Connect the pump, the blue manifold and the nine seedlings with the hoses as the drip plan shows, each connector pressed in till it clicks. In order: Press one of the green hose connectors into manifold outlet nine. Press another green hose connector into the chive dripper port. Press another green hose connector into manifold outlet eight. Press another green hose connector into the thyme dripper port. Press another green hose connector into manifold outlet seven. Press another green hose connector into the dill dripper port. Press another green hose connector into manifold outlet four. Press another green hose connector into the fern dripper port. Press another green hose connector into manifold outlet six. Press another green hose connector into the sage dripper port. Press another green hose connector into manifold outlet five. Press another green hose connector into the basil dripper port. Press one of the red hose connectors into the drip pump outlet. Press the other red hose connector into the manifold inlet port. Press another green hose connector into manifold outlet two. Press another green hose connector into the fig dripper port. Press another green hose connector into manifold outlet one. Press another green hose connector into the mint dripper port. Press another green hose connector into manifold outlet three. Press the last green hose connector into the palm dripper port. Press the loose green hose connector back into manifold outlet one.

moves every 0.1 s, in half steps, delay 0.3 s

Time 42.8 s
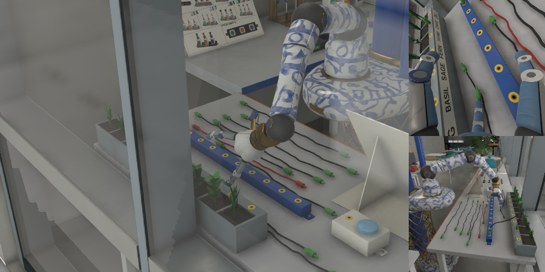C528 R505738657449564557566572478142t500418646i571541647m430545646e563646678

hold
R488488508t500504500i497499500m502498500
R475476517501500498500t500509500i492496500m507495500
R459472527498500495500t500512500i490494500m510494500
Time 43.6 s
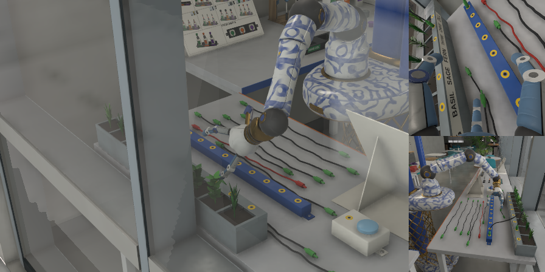C528 R500734660450565557567571478131t500427647i564537647m436537647e561642681

R444508536497498488500t500500499
R444518536497500488500t500497499i502501499m498501499
R447528533496500489500t500515500i481489499m519489499
R465536519t500501499i502501499m498501499
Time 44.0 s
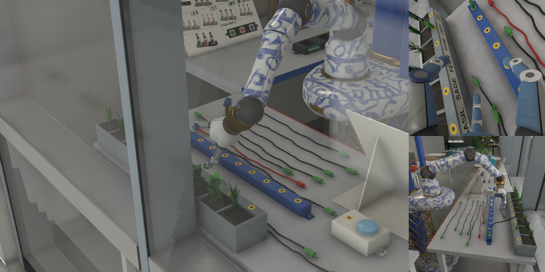C528 R489733667456570556573564477105t500437649i551530649m449529649e553641687

R484538506499498497500
R497532497t500492499
R501524498
R504514502
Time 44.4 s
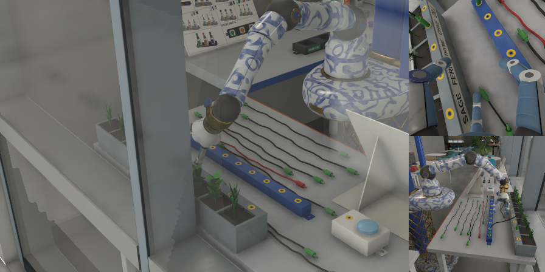C528 R479738674461575554578558475093t500441648i545526648m455526648e546646692

R505508504m499501500
R507506508
R512504512m499504500
R517504515m499506500
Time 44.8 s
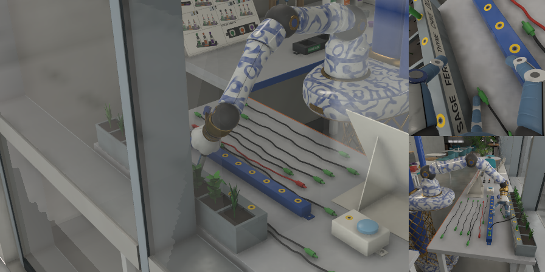C528 R479743673461575554578558476116t500433647i557533647m443531647e545650691

R519502516
R519502516m499508500
R517502515m499508500
R515504511m499509500
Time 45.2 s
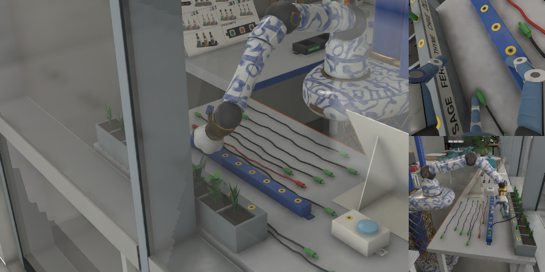C528 R480744675461575553578558476116t500433647i558533647m442529647e546647691

R512502508t500504500i498499500m503505500
R505488504t500509500i493496500m508500500
R499474502t500512500i490494500m510498500
R496462500t500510500i490494500m509495500
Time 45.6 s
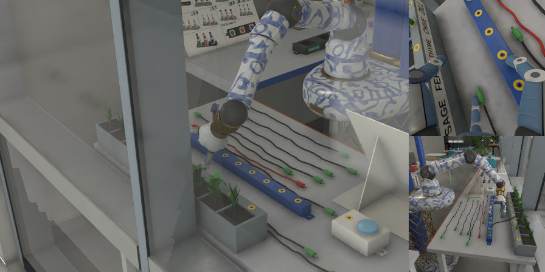C528 R484744677461575553578558475117t500433647i558533647m441530647e547643692

R500462500t500506500i490494500m509494500
R500476500t500504500i490494500m509494500
Rt500504500i490494497m510494499
Rt500506500i490494493m510494494
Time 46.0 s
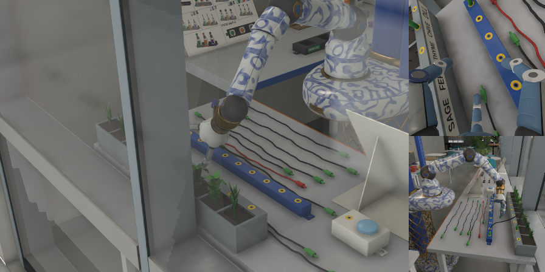C528 R484739677461575554578558476097t500444647i549528647m451529647e548640693

Rt500507500i490494489m511494490
Rt500510495i489494488m511494487
Rt500512491i490494492m510494490
Rt500512489i496498496m508495495
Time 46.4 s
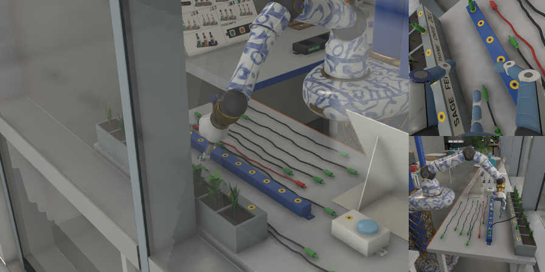C528 R484736677461575554578558476075t500449647i537521644m462522646e548638693

Rt500513490i497498499m503498498
Ri497498500m503498500
Rt500507497
Rt500501502i497498498m504498498
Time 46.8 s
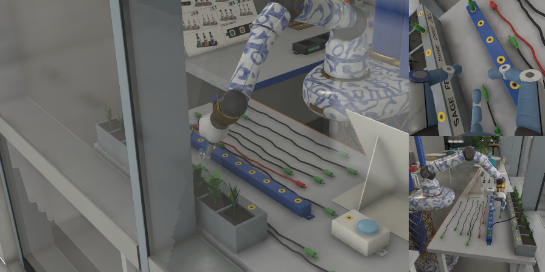C528 R484736677461575554578558476047t500463639i525514633m475515633e548639693

Rt500503500i488493493m513493493
Rt500495500i499500500m500501500
Rt500501498i502501502m497502502
R500500500497502501500t500501499
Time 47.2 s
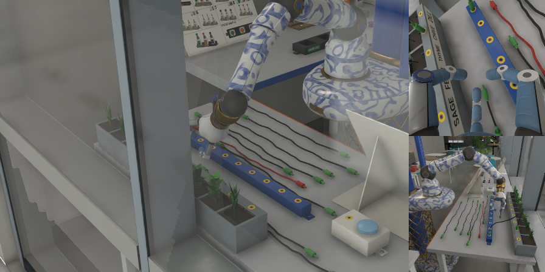C528 R484736677461575554578558476036t500473633i523513632m478513632e548639693

R501502498491510505500
R503504495481520509500
R503506493465538513500
R503508493453554516500
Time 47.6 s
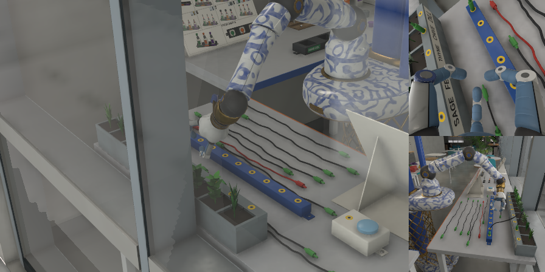C528 R484736677461575554578558476035t500472633i521512632m479513632e548638693

R503508495448564518500
R503508493447568515500
R504508491449572510500
R504510491451574506500
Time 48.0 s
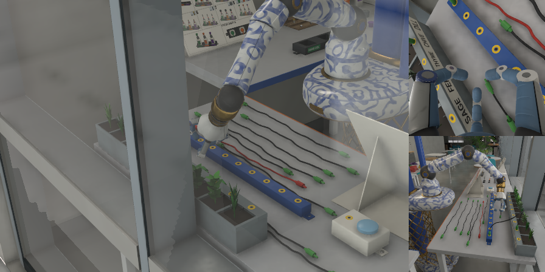C528 R485738676467583545563555445035t500474632i522512632m478513633e548636696

R502510490455574501500
R504510491457576498500e477494540
R504512491459578494500
R503512493463578490500
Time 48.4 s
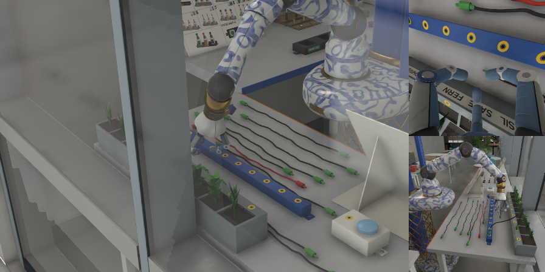C528 R486740673478594527519531407035t500474632i522512632m478513633e545632702

R502512490466580484500
R502512490469580481500
R504512491472578478500
R504510491478568477500
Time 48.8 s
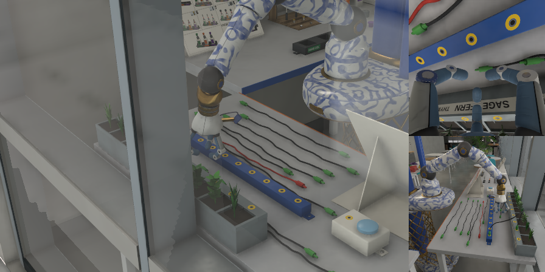C528 R487743671491599508465504406035t500474632i522512632m478513633e541631709

R503510493484548482500
R503510493490528489500
R503506495494512493500
R501500498
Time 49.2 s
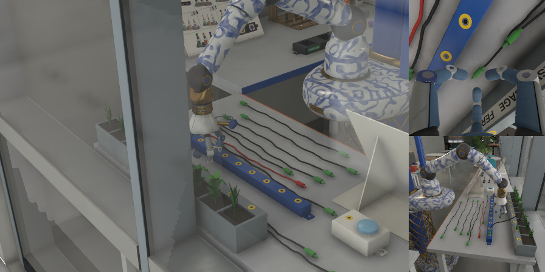C528 R488745668505599490421497439035t500474632i522512632m478513633e536634715

R500500500500500500500
hold
hold
hold
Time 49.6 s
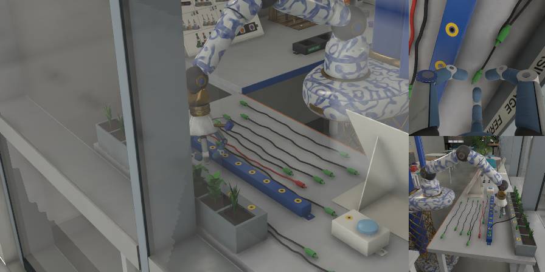C528 R488746667509598484414500450035t500474632i522512632m478513633e535635717

R491520482500506500500t500503500i498499500m503498500
R483542466500510500500t500503499i496498498m503498498
R487548470t500503500i498499500m502499500
R494538489i498499499m502499499
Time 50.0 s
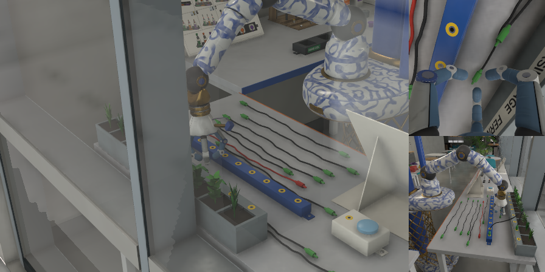C528 R488746667508598484414499450035t500474632i522512632m478513633e535635717

R500526500t500504499i495497498m505497498
R500520500t500503501i497498501m503498501
R502512501t500504500i497499501m502499502
R504508500t500503501i497499502m501500504
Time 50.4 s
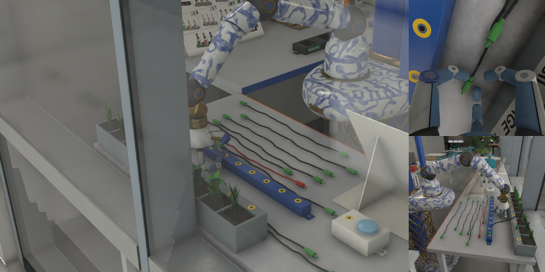C528 R486755662508598484411500453029t500477632i520511632m480512632e533644712

R506508501t500503501i496498501m501499504
R506508501t500503501i496498500m501499503
R508510502t500503501i495497500m501498503
Rt500498501i495497500m501498503
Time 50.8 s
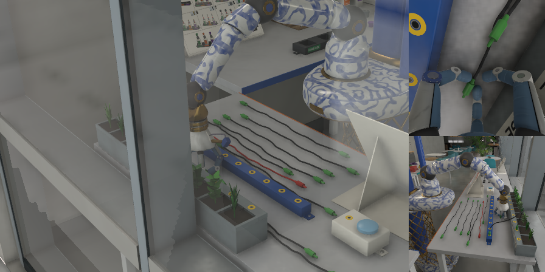C528 R486756663507598484411499454020t500482632i516509632m486509629e533645712

R506508501m496500503
R506508501t500497501i495497500
Ri495497500
R506508501
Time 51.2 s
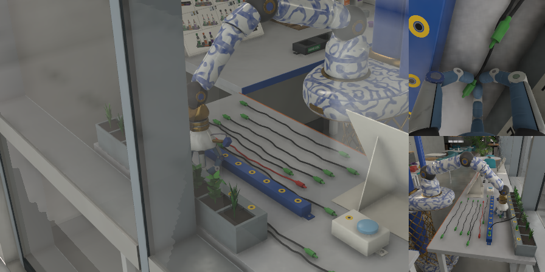C528 R486756663507598484411499453011t500485632i511506633m489508630e533644712

R505510503i496497500
Ri496497500
Ri496497500
Rt500500501i498499500
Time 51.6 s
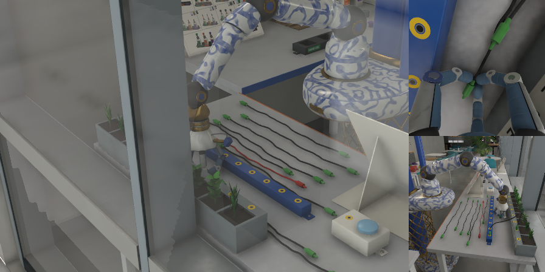C528 R487756663507598484412499453009t500483632i506504633m488509630e533644712

Rt500504499i496498497m502497500
Rt500508497i492495493m506494497
Rt500510495i489493490m509493494
R502508501
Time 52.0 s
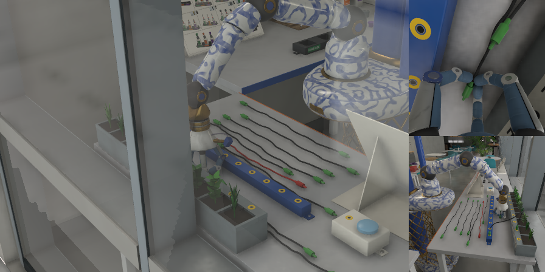C528 R487756663507598484412499453007t500483632i503502632m488509630e533644712

hold
hold
Ri489493491
Rm507494495
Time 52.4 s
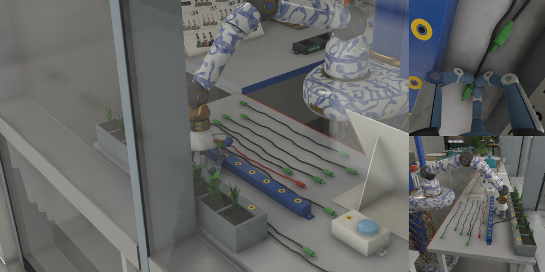C528 R487756663507598484411499453003t500486631i502502631m491507629e533644712

hold
hold
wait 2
R502504501
R502500501
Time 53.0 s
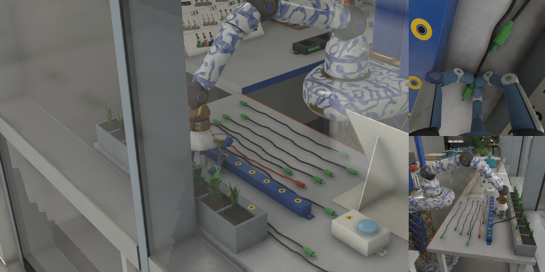C528 R487756663507598484411499453002t500486631i502502631m491506629e533644712

R502496501t500509496
R502490501
R500480500t500506497i491494494m504496497
R502472501500502500500t500504498i494496496m502498499
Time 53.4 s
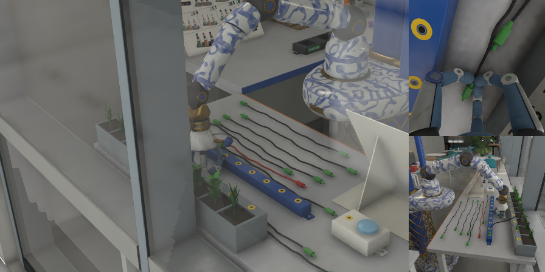C528 R487756663507598484411499453002t500486631i502502631m491506629e533644712

R505466504500504500500
R514460513501508498500
R532450530503530495500i494495495
R553442547504556491500
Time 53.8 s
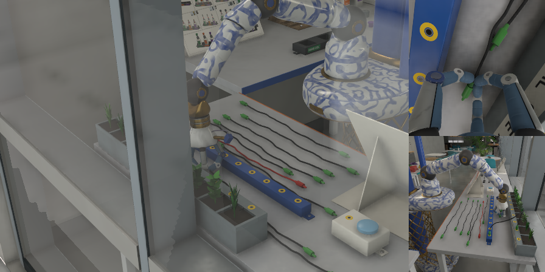C528 R487754663508598484411499454003t500486632i502502632m491507630e534641713

R560444556505572489500t500505497i493495495m503497498
R558454560506580487500t500506496i492494493m504496497
R549462565507582485500t500507496i491494492m506495496
R541464568507582485500t500508495i489493491m507495495
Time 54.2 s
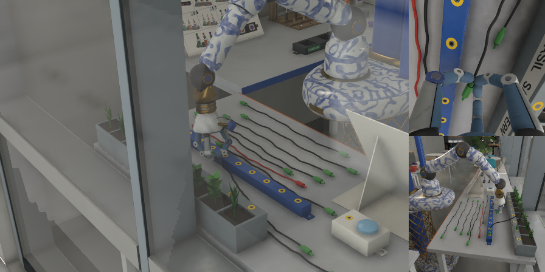C528 R494743669507598484404502473003t500486632i502502633m491507631e539628716

R529468571507582485500t500509495i488492490m508494494
R516472569506580487500t500510494i487492489m509494493
R498478567502580496500i487492488
R483480565498578510500
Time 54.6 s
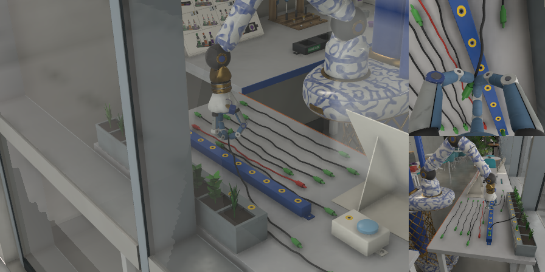C528 R504734682506598483405511530003t500486632i502502633m491506631e550614720

R473486558492572527500t500510494
R466492550488566541500
R459498545486558553500
R452502546487550562500m509493493e474500594
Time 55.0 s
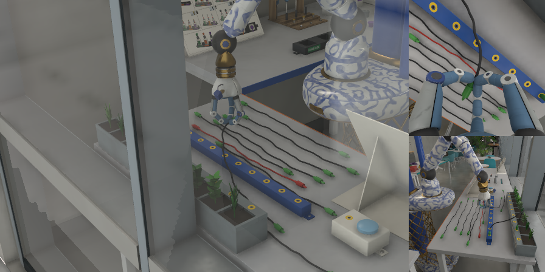C528 R504729695498598481437513577002t500486633i502502633m491506631e557606725

R445502547490542570500e443526595
R437500537490532575500
R434504529494522579500t500510494i486491488
R434510524502516582500
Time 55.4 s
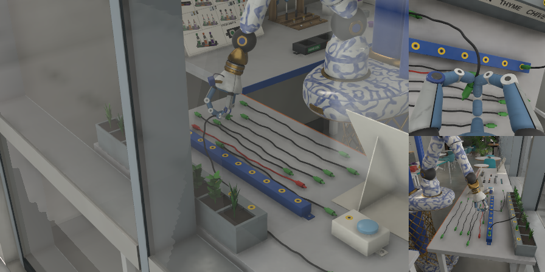C528 R496728704463591481469507595002t500486632i502502633m491506631e558603737

R439516522508512583500
R445524519510510578500
R461528513509508557500m510493492
R477526507506504536500
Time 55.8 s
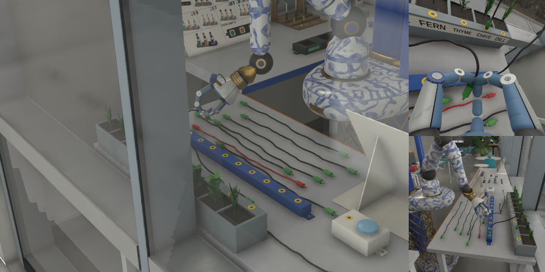C528 R480729714416553492490500600002t500487633i502502633m491506631e540618744

R489516504503502517500
hold
R498502499501500503500t500509495i488492490m508494494
Rt500506496i492494493m505496496
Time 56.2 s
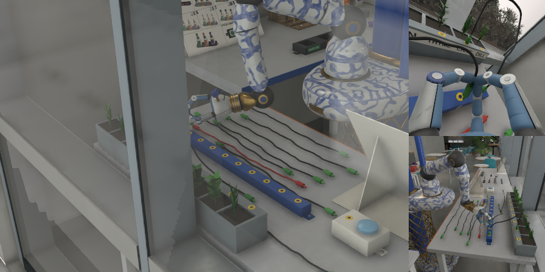C528 R471732718401516499498491600001t500487633i502502633m491506631e526643737

Rt500505497i493495494m503497497
hold
R500500500497500501500t500506497m504497497
R499504502486502502500
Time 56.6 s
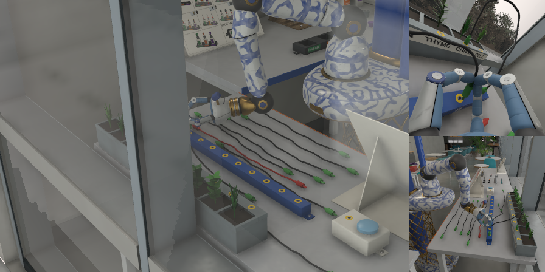C528 R471733718401513500498491600002t500487633i501502633m491506632e525646737

R498510504473504505500
R495514506478504505500
R492514503
R492512503
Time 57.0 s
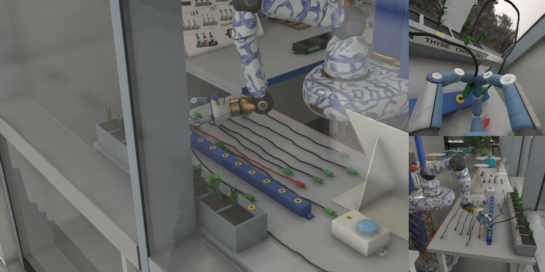C528 R471733718401513499498492600002t500486633i502502634m491506632e524647737

R494512504
R494512504
R495510502
R502506501
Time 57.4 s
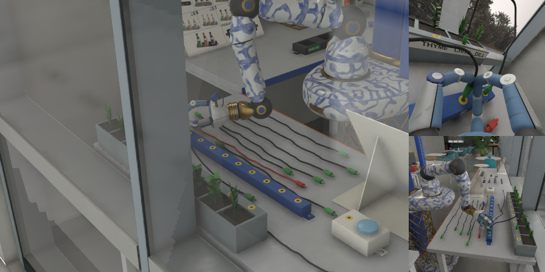C528 R469736719401510500501504600002t500486633i502502634m491507632e523651739

R509504500t500507496i491494493m505496496
R518502499t500508495i490493491m506495495
R521502497501498498500t500509494i489492490m507494494
R519504498t500510494i488492489m509493493
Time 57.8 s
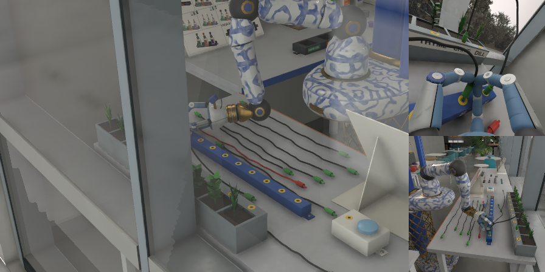C528 R468738720400510500501504600002t500486633i502502634m491507632e523653739

R512504499t500511493i487491487m510493492
Ri486491487
hold
R503504499
